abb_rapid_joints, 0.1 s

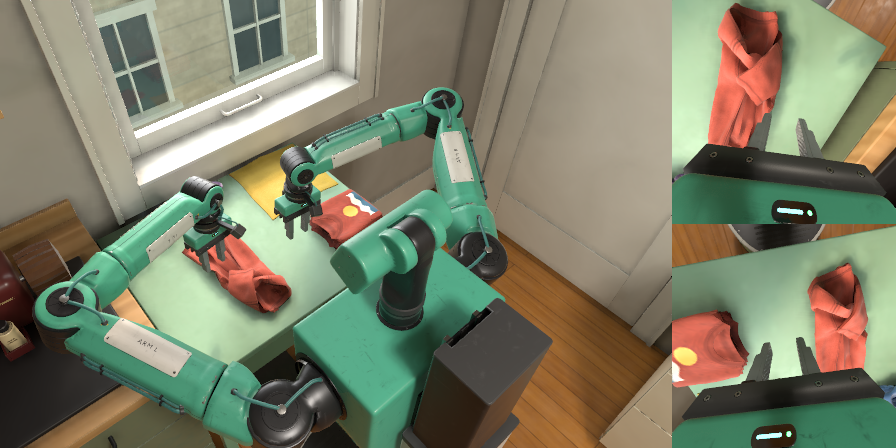R joints 108 38 -103 115 103 -78 75, 501 -111 891, 0 8 -100, 1 100 8, 36. L joints 103 30 -100 102 -78 90 -98, 554 106 890, -5 8 -100, -19 98 9, 37. Torso joints 490. Base. Camera -249 412 1912, 51 -44 -74, -65 -76 1
T_ROB_R: MoveAbsJ [107.8,37.7,-103.1,115.2,103.1,-77.6,75.3], vmax, fine, tool0;
T_ROB_R: g_MoveTo 36.1;
T_ROB_L: MoveAbsJ [103.2,29.7,-99.5,101.6,-78.2,90.1,-98.4], vmax, fine, tool0;
T_ROB_L: g_MoveTo 37.2;
Set_torso [489.8];
Set_base [0.0,0.0,0.0];

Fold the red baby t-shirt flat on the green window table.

T_ROB_R: MoveAbsJ [107.9,38.8,-103.1,116.1,103.1,-77.9,75.0], vmax, fine, tool0;
T_ROB_L: MoveAbsJ [103.4,25.7,-100.3,98.3,-77.4,92.1,-94.0], vmax, fine, tool0;
